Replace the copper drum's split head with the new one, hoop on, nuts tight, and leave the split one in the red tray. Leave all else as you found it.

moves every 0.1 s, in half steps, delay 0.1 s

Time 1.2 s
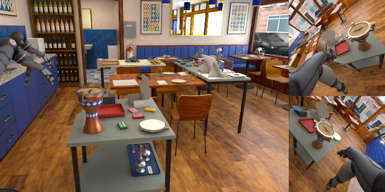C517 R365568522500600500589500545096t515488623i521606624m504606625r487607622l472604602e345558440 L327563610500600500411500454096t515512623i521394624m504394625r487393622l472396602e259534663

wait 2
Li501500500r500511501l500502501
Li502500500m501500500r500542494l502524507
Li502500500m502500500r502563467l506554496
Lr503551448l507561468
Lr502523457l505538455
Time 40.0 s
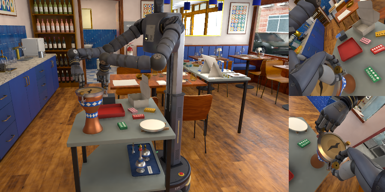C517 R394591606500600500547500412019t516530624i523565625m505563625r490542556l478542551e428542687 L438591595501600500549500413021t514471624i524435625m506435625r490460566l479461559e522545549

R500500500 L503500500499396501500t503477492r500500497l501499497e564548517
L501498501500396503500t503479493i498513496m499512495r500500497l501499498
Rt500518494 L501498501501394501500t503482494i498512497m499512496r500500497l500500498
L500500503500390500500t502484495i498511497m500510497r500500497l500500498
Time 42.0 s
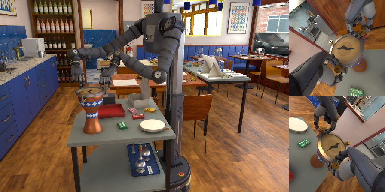C517 R394591606500600500547500412019t515530624i523565625m505563625r490542556l478542551e428542687 L438592596500600499576500565030t515475624i524430625m507430625r491460564l478460557e525570577

L500498500501612499500
Rt499517495 L500498500501612499500t500501500e536440403
L500498500503612500500r500500501
L499500499503610500500
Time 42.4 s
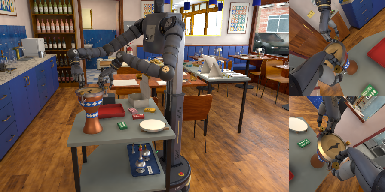C517 R394591606500600500547500412019t515530624i523565625m505563625r490542556l478542551e428542687 L438592596501600499600499498031t515476624i523430625m507430625r490460566l479461559e532562562

L497500497501606501500
L497498497501604501500
Rm501493498 L497498500503602500500
L497498500503598500500t500496500i500505500m500505500
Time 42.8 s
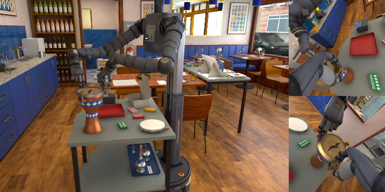C517 R394591606500600500547500412019t514530624i523564625m505563625r490542556l478542551e428542687 L438592595500600499570499428031t515476624i523430625m507430625r490460566l479461560e528549550

L497498503501586499500
Rt501516495i499491497m500493497 L499498501501562499500
Rt501515495 L500500500500508500500t500501500i500501499m500501499
Rm500494497 L501500499500456500500t501491498i500505498m500504498r500500499l500500499
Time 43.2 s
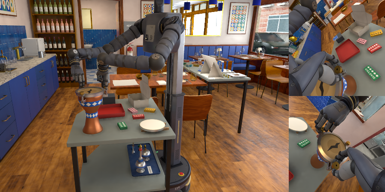C517 R394591606500600500547500412019t514530624i524564625m506564625r490542556l478542551e428542687 L437591596500600500527500404024t515473624i523434625m506434625r490460566l479461560e517545551

L504500499500422500500t502481494i499510497m499509496r500500497l500500497
Rt502519494i498489497m500491497 L503500500500404500500t503470489i498515495m499514494l501500497
Rt502522493i498488497m500490497 L501498501499398501500t504470488i498516495m499516493r500500497e558530504
Rt502522492i498488496m500490496 L500498500500398503500t504472489r500500497l501499497
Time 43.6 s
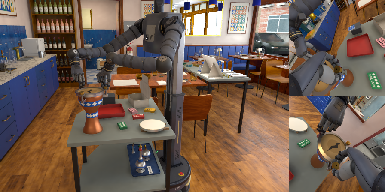C517 R394591606500600500547500412019t515530624i524564625m506564625r490542556l478542551e428542687 L438592595501600500580499440019t515470623i524436625m506435624r490460563l479461557e529549550

Rt502521493m500491496 L500498500500396503500t504474490i498514496m500515494
Rt502519494i498489497m499492497 L501498501500390500500t503477492i497512497m500512496r500500497
Rt502518494i498490497 L500498503500386500500t503482494i498510497m500510496r500499497l500500498
Rt501517495m500493497 L499498501500386500500t502486496i498508497m499509497l500500498
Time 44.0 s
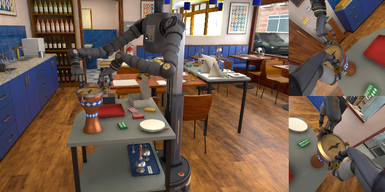C517 R394591606500600500547500412019t515530624i524564625m506564625r490542556l478542551e428542687 L438591596500600500599500515020t515470624i524436625m507435625r490460560l479460554e531561561

Rt501516495i498491497 L499500501499386501500t502491498i499506498m499507498r500499497l500500498
Rt501515495 L499500501497388500500t501493498i499505498m499505498
Rt501514496m500494498 L501498501499402499500t500496499i500502500m500502499r500500499
Rt501515495 L501500501499422499500t500499500i500499500m501499500r500500502l500500501
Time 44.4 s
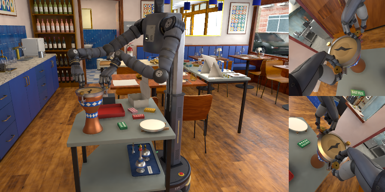C517 R394591606500600500547500412019t515530624i524565625m506564625r490542556l478542551e428542687 L438591596499600500558500581022t515472624i524436625m506435625r490459557l479460552e521570581

Rt502517495i498489497m500492497 L501500501499470499500t500501500i500498500m501498500
L501500501499524499500t500502500i500497500m500497500r500500501
Rt502518495 L501500499499570499500t500503500i500497500m500497500e539484432
Rt502517495 L501500499500598500500
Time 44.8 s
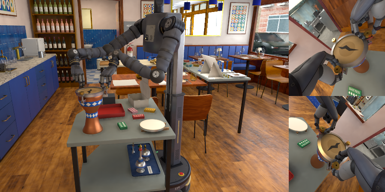C517 R394591606500600500547500412019t515530624i524565625m507564625r490542556l478542551e428542687 L438591596500600499565500576027t515474624i524432625m507431625r490459559l478460553e522570579

L501500499501610499500t500502500m500499500r500500501l500500501
Rt502516495i498490497m499493497 L500500500501614499500i500499500r500500502l500500503
Rt501515495i498491497 L500498500500614500500t500501500l500500503
Rm500494498 L500498500501614501500r500500502l500500503
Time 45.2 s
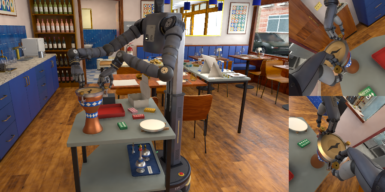C517 R394591606500600500547500412019t515530624i524564625m506564625r490542556l478542551e428542687 L438592596501600499600499505030t515475624i524431625m507430625r490459560l478460555e532560560

L499498499503608500500r500500502
Rt502517495i498490497m500493498 L499498499503602500500l500500502e476434446
Rt502519494m500492497 L497498500503600500500r500500502
Ri498489497 L497498500503600500500r500500502l501500502
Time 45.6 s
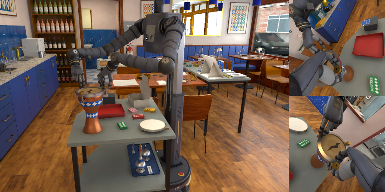C517 R394591606500600500547500412020t515529624i523564625m506564625r490542556l478542551e428542687 L438592595501600499581499441030t515476624i524431625m507430625r490459562l478460557e530550550

L497498500503598500500t500496500i500505500m500505500r500501503l501501502
Rt502518494i499490497 L497498500501586501500
L499498501501556501500t500496500
L500500500500502500500t501496499i499502499m499502499
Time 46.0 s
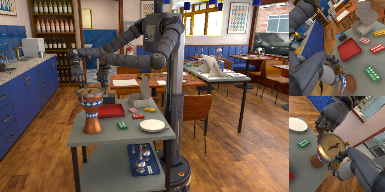C517 R394591606500600500547500412019t515530624i524564625m506564625r490542556l478542551e428542687 L438591595500600500525500403024t515473624i524435625m507434625r490460565l479461560e516543550

Rt502517495m500493497 L503500500500452500500t501487496i499505498m499505497r500499498l500500498
L503500500500416500500t502480493i498509497m499509496r500500497l501500497
L503498500500400500500t502480493i498510497m500509496e568542509
Rt502516495i498491497 L501498501501396501500t503477491i498512496m500511495r500500497l501499497
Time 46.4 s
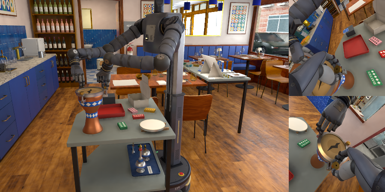C517 R394591606500600500547500412019t515529624i524564625m506563625r490542556l478542551e428542687 L438592595501600500570499428019t515469623i524435625m506435624r491460563l479461557e527548549

Rm500494498 L500498503501396501500t503476491i498514496m500513495r500500497e544552533
L500498503499394501500t503475491i498515496l500500498
L500498503499390501500t503477492i498514496r499500497l500500498
L499498501500388500500t503479493i498511496m500510496l500500498
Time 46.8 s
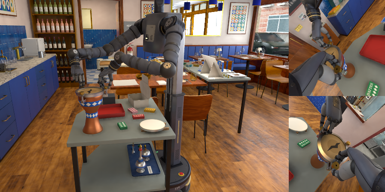C517 R394591606500600500547500412019t516529624i524564625m506564625r490542556l478542551e428542687 L438592595500600500600500499019t514469623i524436625m506436624r490460560l479461554e533559559

Rt502517495i498490497m500493497 L499498501500386500500t503484495i498508497m500508497r500499497l500499498
L499498501497386500500t502487496i499506498m500506498r500499498l500499498
L499498501497388500500t502491498i499505499m500504499
L500498503499404499500t500496499i500502499m500502499r500500501l500501500
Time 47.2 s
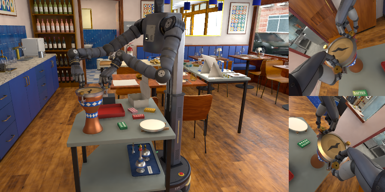C517 R394591606500600500547500412019t516529624i524564625m507564625r490542556l478542551e428542687 L438591596499600501569500573020t514471624i524436625m506435625r490459557l479460552e524570579

L500498503499428499500t499500500i500499500m500499500r500501501l500501501e452508563
L501500501499480499500t500501500i500498500m500498500
L500498500499536499500t500503500i500497500m500497500
L503500497499578499500
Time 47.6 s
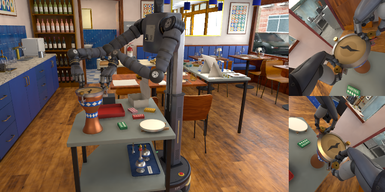C517 R394591606500600500548500412019t516530624i524564625m507564625r490542556l478542551e428542687 L438591596500600500555500584025t514473624i524433625m506433625r490460558l478461553e521571584

L503500497500600500500t500502500i500499500e555474406
L501500499500610500500
L500500500500614500500t501502500i500499500r500500502l500500503
L500500500501614499500m500499500r500499505
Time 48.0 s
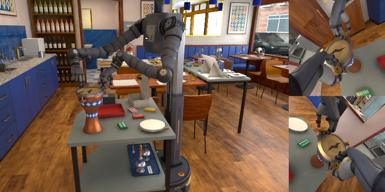C517 R394591606500600500547500412019t516529624i524564625m507564625r490542556l478542551e428542687 L438592596500600499598500521028t514475624i524432625m506431625r490460559l478461553e531563564

L500498500501612499500l501501503
L499498499501610501500r500501503l501501503
L499498499501606501500i499499500r500500502
L497498497503602500500r500500502
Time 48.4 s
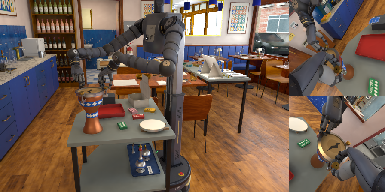C517 R394591606500600500547500412019t516529624i524564625m507564625r490542556l478542551e428542687 L438592595500600499583499444030t515476624i524431625m506431625r490460563l479462558e530550550

L497500500503602500500l500500501
L497500500503594500500t500497500i500503500m500504500r500500502l500499502
L499498501501580499500
L499498501500556500500i500503500m500504500
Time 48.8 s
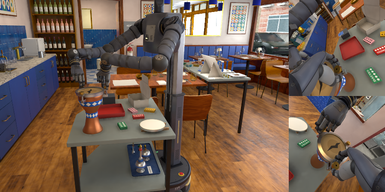C517 R394591606500600500547500412019t516529624i524564625m507564625r490542556l478542551e428542687 L438591595500600500536500407027t515474624i523432625m506432625r490460565l479461559e521546550

L499498501500526500500t500497500i500503500
Lt501495499m500503499
L501500499500500500500t502478493i499510497m499510496r500500498l500500498
Lt504464484i498517494m499517492r500500497l501500497
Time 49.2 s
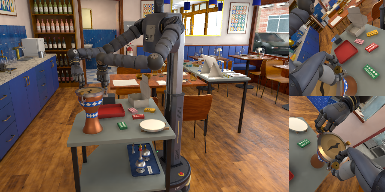C517 R394591606500600500547500412019t516529624i524564625m507564625r490542556l478542551e428542687 L438591595500600500518500402021t515471623i524435625m506436625r490460566l479461559e514544552

Lt504466485i498517494m499517492
L501498501500486500500t504470487m500516493r500500497l501499497
L501498501500460500500t503473489i497515495m500515494r500500497e533502486
L501500501500432500500t503478492i497512497m500512496l500500498
